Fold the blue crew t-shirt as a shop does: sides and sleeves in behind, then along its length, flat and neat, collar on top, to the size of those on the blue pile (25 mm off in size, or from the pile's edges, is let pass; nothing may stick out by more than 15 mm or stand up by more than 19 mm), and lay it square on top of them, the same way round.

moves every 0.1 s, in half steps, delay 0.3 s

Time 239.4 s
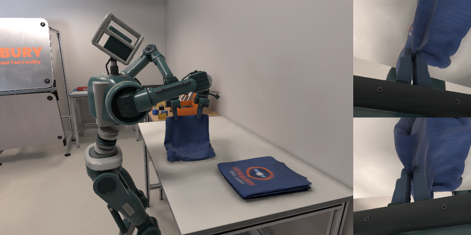C516 R530595571485598509528513405007e522532493 L495595560508598516528513405005e459502608

R486546547508500502500 L486546547508500502500
R488544546510502501500 L486544547508500502500e507524517
R488544546511502503500 L486544547510498501500e509540532
R487544545511500503500 L485544546511498503500e511556542
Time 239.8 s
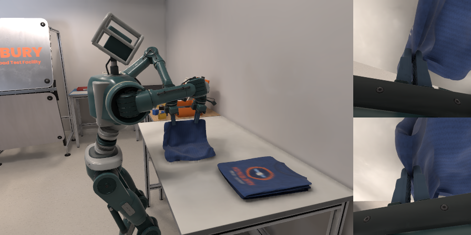C516 R527607583483597515527519406007e520542503 L491607573506597522528520406005e461506611

R488542546511500503500 L485544546511500503500e507562544
R487542545510500501500 L487542545511500503500e504566542
R487540542510500501500 L487540542511498503500e501560537
R488538539511502503500 L489538541511498503500e499552531
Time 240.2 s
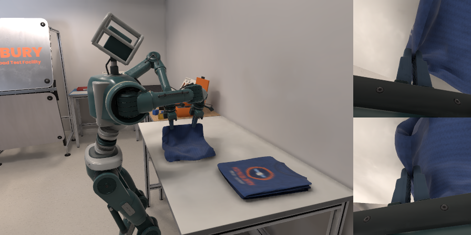C516 R524617593481596522526527407007e517550510 L488617583504596529529527408005e463517620

R489538537511502503500 L489538537509500504500e497550527
R491536536510500501500 L489536532508500502500e495548524
R493532532508500502500 L490534531508500502500e494548522
R493530527508500502500 L491532528508500502500e493550520
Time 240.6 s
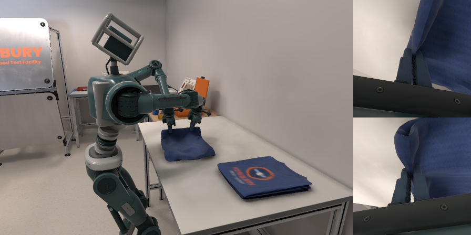C516 R521624601479594528525533409007e513556515 L486624591502594535529533410005e462527626

R493530525507500500500 L492530526507500500500e490548519
R492530523505502501500 L492528523507500500500e489548518
R494526522505502501500 L493526520505500501500e488546516
R495524519505500501500 L494524517505500501500e489542513
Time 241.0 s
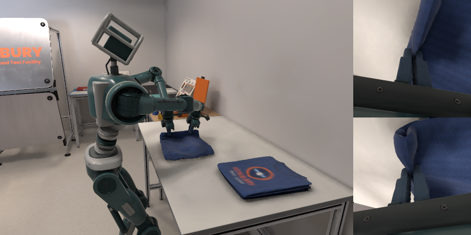C516 R519633608477591534524539411007e506565521 L484633598500591541528539412005e460540632

R497514511 L497514511
L499506503
hold
hold
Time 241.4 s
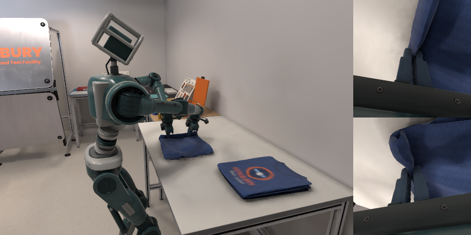C516 R518638613476590537523543413007e500569526 L483638602499589545528543414005e458548635

hold
R499498503500500500530 L499498503500500500532
R500494504 L499494503498500501500
R499490505499500498500 L498490504497500499500
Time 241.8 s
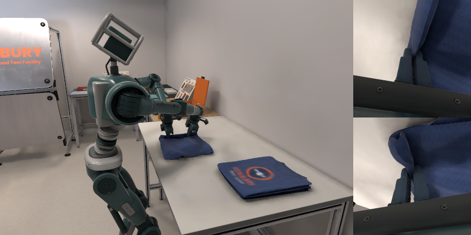C516 R518638613477590537523543413007e500569526 L483638602499589545528543414005e458548635

R498488504 L499488503497500499500
R498488504497500499500e491506505 L500488504497500499500
R501490502e489514504 L499490503
hold
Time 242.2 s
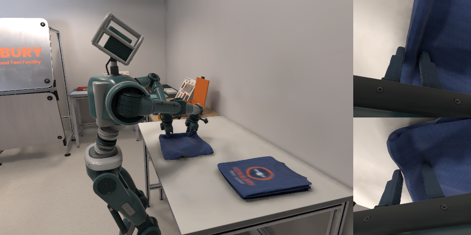C516 R518637614477590537524542412036e500568527 L482637603500590544528542414031e457547636

hold
hold
hold
hold
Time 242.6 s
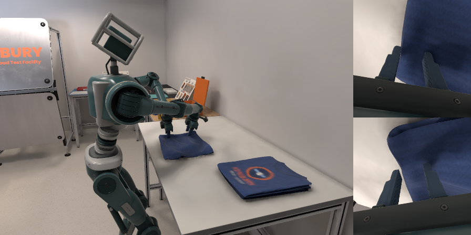C516 R518635614477590536524541412037e499570527 L482635603500590543528541413037e455545637

R501480502 L500482500
R502462499499500498500 L501462497497500499500
R504456495497500499500 L501454495
R503456494497500499500 L501456495
R502458492497500499500 L500458493497500499500
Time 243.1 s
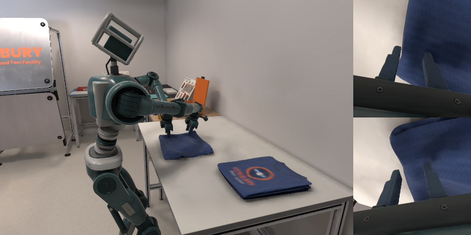C516 R518632614477591536524541412037e499569527 L482632603500591543528541413037e455544637

R506458490497500499500 L501458490
R505458488496500500500 L502460487496500500500
R504460486496500500500 L503460485496500500500
R510460481495500499500 L504460479495500499500
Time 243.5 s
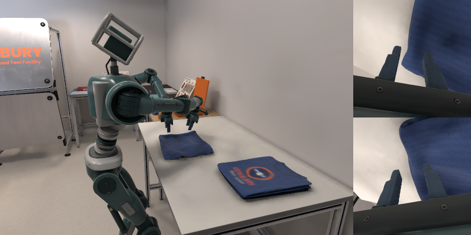C516 R518623612478592534524539411037e504564524 L482623602501591541528539412037e452539639

R513458471494498497500 L505458469493500500500
R521456460491498496500 L506456455490500499500e508472486
R526454450490500494500 L506454443487500498500
R530456441487500494500 L507454433486500499500
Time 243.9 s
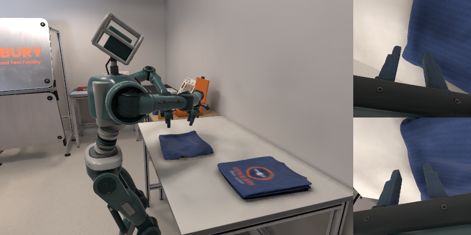C516 R520613608480593530525535409037e510557519 L483613597501593536528535411037e451534639

R532458435487500494500 L509458428486500499500
R532462433487500494500 L510462425486500499500
R533466430487498494500 L509466423484500500500
R532474433487498494500 L508474426487500501500
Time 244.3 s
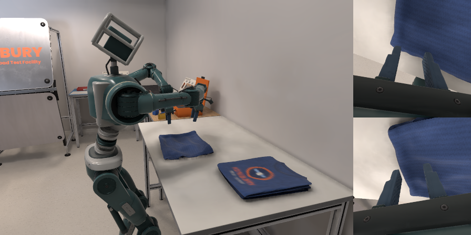C516 R526604597484596523526527407037e515552513 L484604585502596528528527408037e453530635

R530482436488500495500 L508482430488500500500
R529488442491500496500 L508488435488500500500e528492465
R525492444491500496500 L509492439490500499500
R524494446493500495500 L508494442490500499500
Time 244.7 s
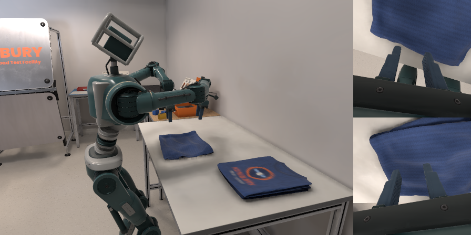C516 R533597583489598514528517405037e520546503 L486597569502598519528517406037e460527629

R524494446493500495500 L508494442491500501500
R524496446494500497500 L508496442491500501500
R523496447494500497500 L510496441493500500500
R523496447494500497500 L511496443493500500500
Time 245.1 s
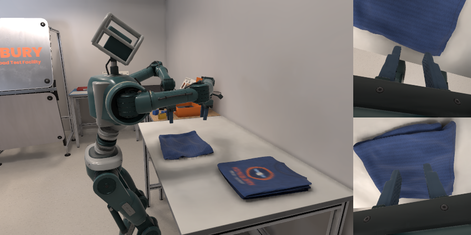C516 R539596571492599508528510404037e524543494 L488596556503599511528510405037e466526621

R523496447494500497500 L509496444493500500500
R523496447494500497500 L509498444493500500500
R523498447494498497500 L509498444495500499500
R521500448 L509498444495500499500
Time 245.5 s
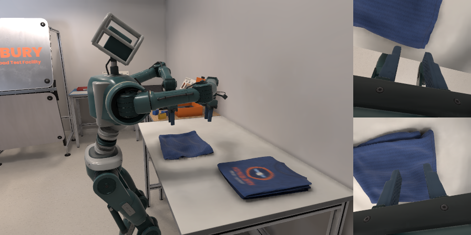C516 R544595559495600504528505404037e526542486 L490594543503600506528505404037e472527613

R518500452496500498500 L508500449496500500500
R512500470 L505500469
hold
hold
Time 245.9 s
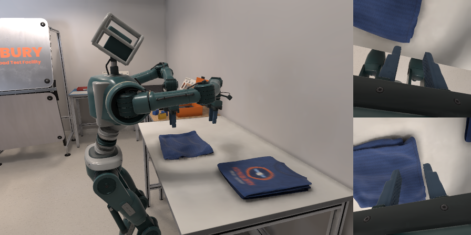C516 R549594548497600500529501404037e527541477 L492594531503600502528501404037e476527604

L501500502499500498500
hold
hold
hold
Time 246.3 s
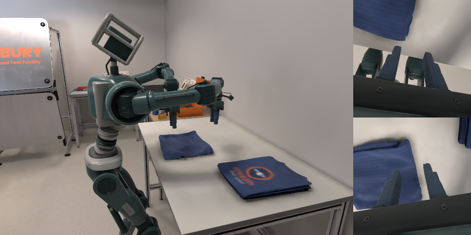C516 R550594545497600499529500404037e527541474 L492594528503600501528500404037e478528601

R498518492508500502503 L501520495507500505504
R494538482518500503500 L502538487516500507500
R494546478521502504500 L503546482520500507500
R493542481521502504500 L503544485520500507500
R494542485520500502500 L501542490518500508500
